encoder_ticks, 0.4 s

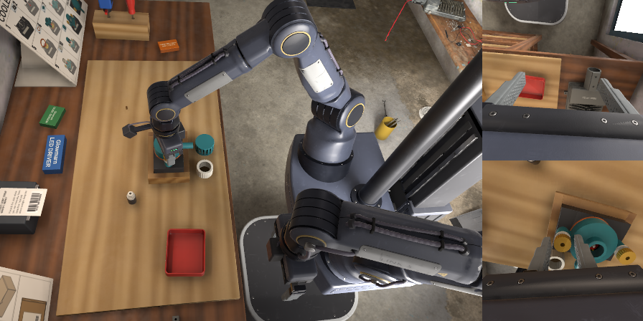R joints -29 44 -30 89 0 54 167, 513 -151 126, -1 0 -100, 33 -94 0, 34. L joints -27 -9 -8 115 -21 81 23, 296 217 299, 0 0 -100, 0 100 0, 110. Torso joints 515. Base. Camera 491 411 1013, -17 -51 -84, -99 12 12
1714,2545,1707,3063,2052,2659,3946,34,1742,1943,1954,3361,1814,2971,2313,110,515,0,0,2048

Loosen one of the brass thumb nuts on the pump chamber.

1715,2545,1707,3063,2052,2659,3946,0,1742,1943,1954,3361,1814,2971,2313,110,515,0,0,2048
